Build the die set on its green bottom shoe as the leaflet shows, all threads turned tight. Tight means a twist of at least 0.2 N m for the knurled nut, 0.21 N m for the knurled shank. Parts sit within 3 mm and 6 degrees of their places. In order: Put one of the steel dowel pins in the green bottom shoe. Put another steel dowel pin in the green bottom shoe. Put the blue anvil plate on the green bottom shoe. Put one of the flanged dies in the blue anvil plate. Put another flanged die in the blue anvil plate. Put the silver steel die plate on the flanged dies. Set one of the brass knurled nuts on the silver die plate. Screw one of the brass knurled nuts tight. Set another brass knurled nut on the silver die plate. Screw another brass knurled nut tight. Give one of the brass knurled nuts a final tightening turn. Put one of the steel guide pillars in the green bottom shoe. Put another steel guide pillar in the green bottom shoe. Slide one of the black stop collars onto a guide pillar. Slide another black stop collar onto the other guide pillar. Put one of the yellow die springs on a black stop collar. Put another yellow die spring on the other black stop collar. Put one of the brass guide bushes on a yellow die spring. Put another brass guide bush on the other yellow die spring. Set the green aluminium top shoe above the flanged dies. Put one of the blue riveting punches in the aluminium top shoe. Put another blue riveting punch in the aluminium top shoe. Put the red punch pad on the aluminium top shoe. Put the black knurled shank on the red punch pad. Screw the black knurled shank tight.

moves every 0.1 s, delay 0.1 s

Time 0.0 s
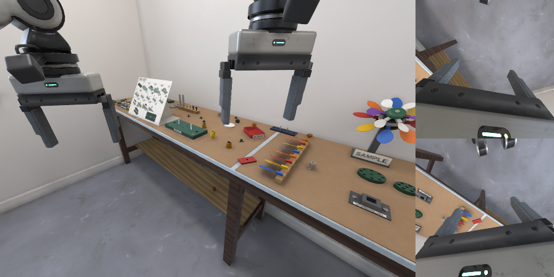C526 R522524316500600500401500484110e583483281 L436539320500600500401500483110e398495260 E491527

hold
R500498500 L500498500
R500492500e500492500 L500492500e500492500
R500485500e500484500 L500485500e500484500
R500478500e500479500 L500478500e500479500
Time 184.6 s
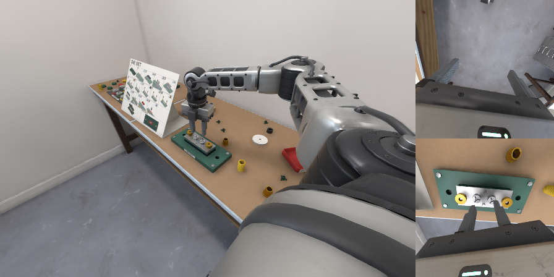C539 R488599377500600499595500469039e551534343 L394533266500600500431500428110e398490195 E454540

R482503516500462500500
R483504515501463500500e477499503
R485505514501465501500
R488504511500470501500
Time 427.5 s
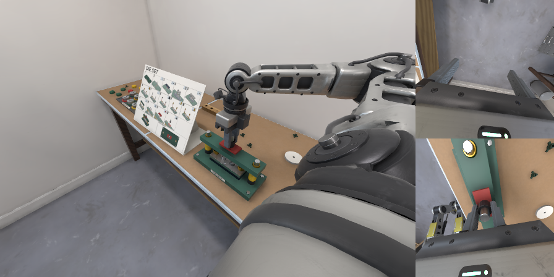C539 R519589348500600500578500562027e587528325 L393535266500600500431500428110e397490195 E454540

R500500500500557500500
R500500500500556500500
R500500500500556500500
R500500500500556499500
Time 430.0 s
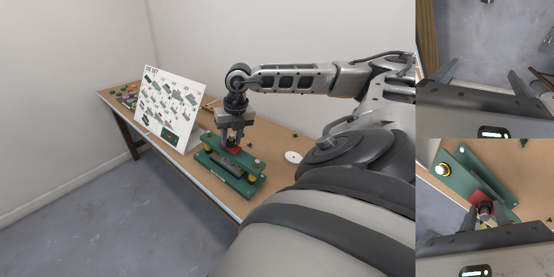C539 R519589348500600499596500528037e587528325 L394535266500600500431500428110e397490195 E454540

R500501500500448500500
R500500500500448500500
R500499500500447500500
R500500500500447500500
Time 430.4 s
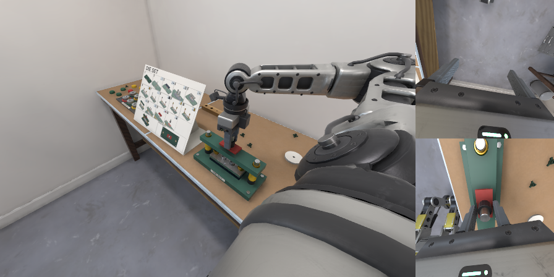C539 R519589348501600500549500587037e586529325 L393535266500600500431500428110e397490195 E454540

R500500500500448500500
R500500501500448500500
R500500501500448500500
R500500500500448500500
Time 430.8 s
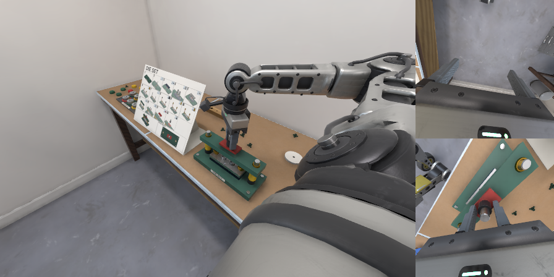C539 R519589348501600500474500596037e586528325 L393534266500600500431500428110e398490195 E454540

R500500500500448500500
R500500500500448500500
R500500500500448500500
R500500500500448500500
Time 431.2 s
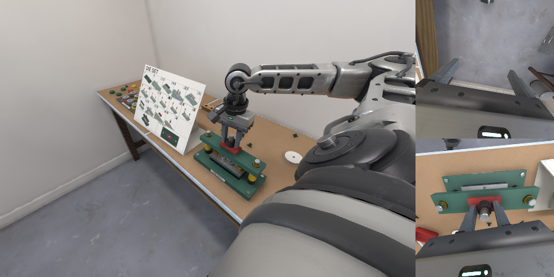C539 R519589348500600501414500551037e587528325 L394535266500600500431500428110e398490195 E454540

R500500500500451500500
R500500500500468500500
R500500500500486500463
R500500500500499500500
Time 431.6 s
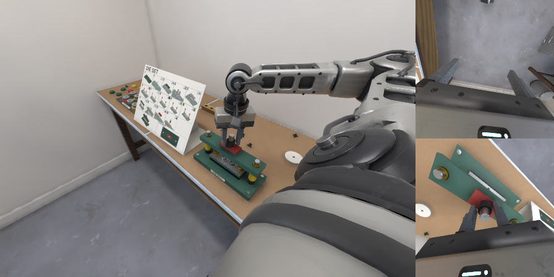C539 R519589348500600501401500488037e587527325 L394535266500600500431500428110e398490195 E454540

R500500500499509500500
R500500500499526500500
R500500500500543500500
R500500500500551500500
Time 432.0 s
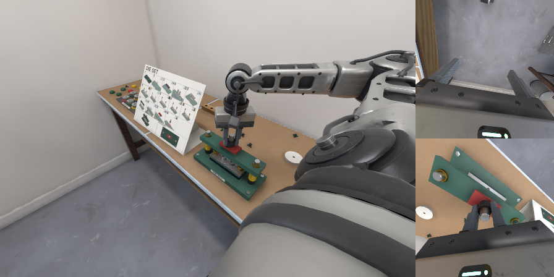C539 R519589348500600500400500502027e587528325 L394535266500600500431500428110e398490195 E454540

R500500500500552500500
R500500500500553500500
R500500500500553500500
R500500500500552500500
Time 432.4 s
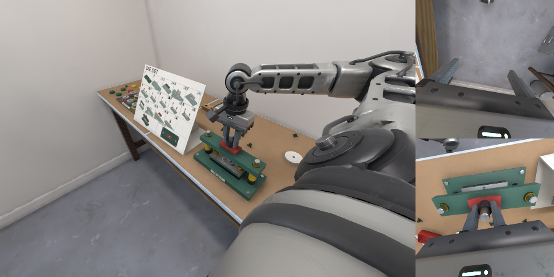C539 R519589348500600500437500578027e587528325 L393535266500600500431500428110e397490195 E454540

R500500500500552500500
R500500500500553500500
R500500500500553500500e500503501
R500500500500553500500
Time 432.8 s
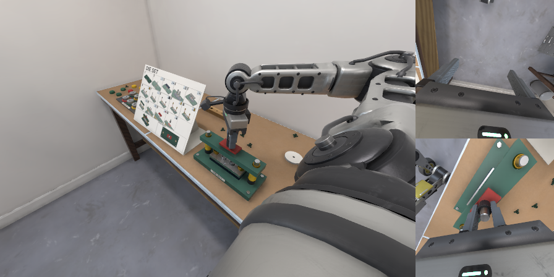C539 R519589348500600500500500600027e587528325 L393535266500600500431500428110e398490195 E454540

R500500500500552500500
R500500500500552500500
R500500500500553500500
R500500500500553500500
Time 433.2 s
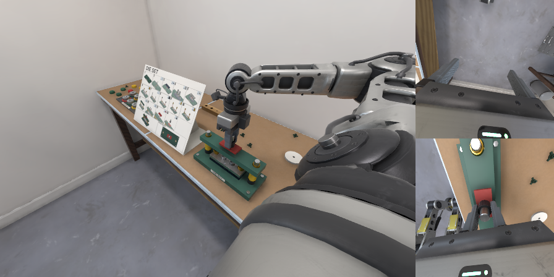C539 R519589348500600500577500564027e587528325 L393534266500600500431500428110e398490195 E454540

R500500500500552500500
R500500500500552500500
R500500500500549500500
R500500500500531500500
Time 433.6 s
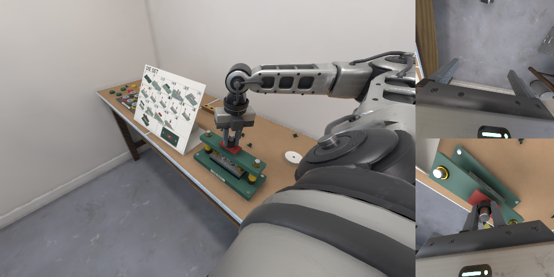C539 R519589348500600499600500502027e587528325 L394534266500600500431500428110e398490195 E454540

R500500500500512500500
hold
hold
R500500500500518500500
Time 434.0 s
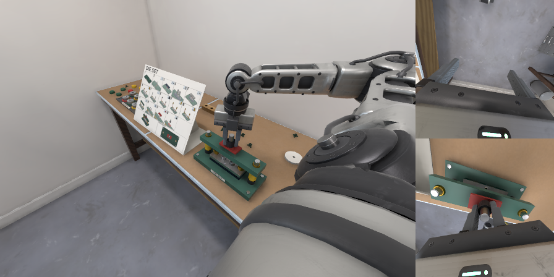C539 R519589348500600500597500474026e587528325 L394534266500600500431500428110e398490195 E454540

R500500500500533500500
R500500500500525500500
R500500500500510500500
hold
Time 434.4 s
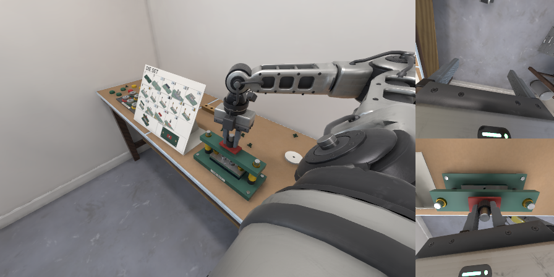C539 R519589348500600500584500446025e587528325 L394534266500600500431500428110e398490195 E454540

hold
R500500500500501500511
hold
hold
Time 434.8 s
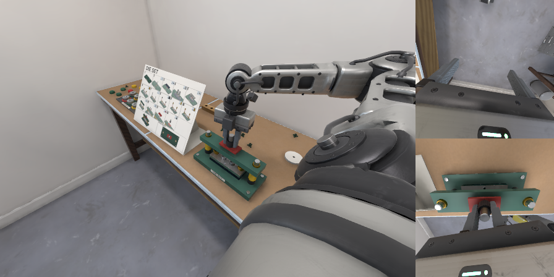C539 R518589348500600500583500445030e587528325 L394534266500600500431500428110e398490195 E454540

hold
R500498500
R500486500
R500472500
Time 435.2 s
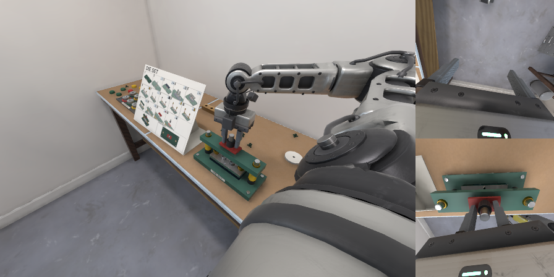C539 R518587348500600500583500444036e587527325 L394534266500600500431500428110e398490195 E454540

R495461495
R490458490
R488464488
R489474489e484518515
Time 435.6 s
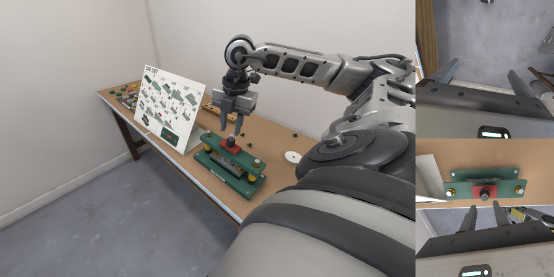C539 R516572345499600500583501444036e585530326 L393534266500600500431500428110e398490195 E454540

R493486493e488510509
Re495503504
R500500499
hold
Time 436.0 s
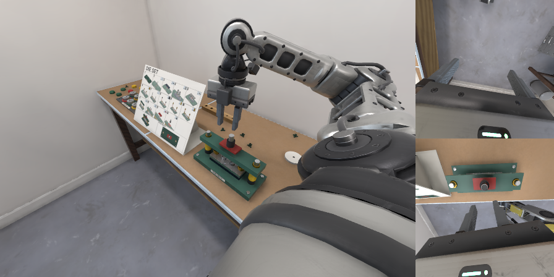C539 R513566343500600500583500444036e581535330 L393535266500600500431500428110e397490195 E454540

hold
hold
hold
hold
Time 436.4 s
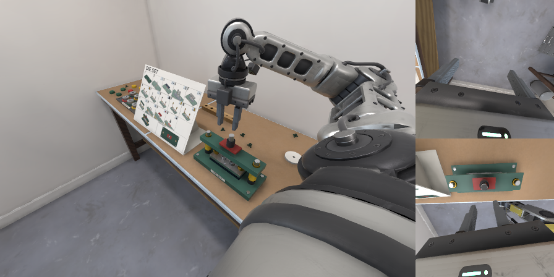C539 R513566343500600500583500444036e581535330 L393534266500600500431500428110e398490195 E454540

hold
hold
hold
hold
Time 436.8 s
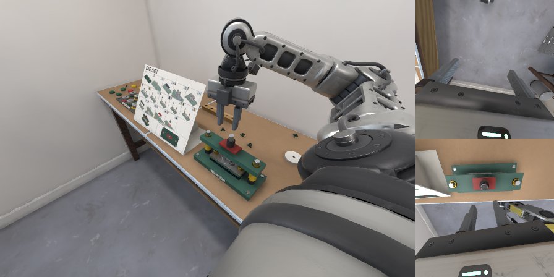C539 R513566343500600500583500444036e581535330 L393534266500600500431500428110e398490195 E454540

done
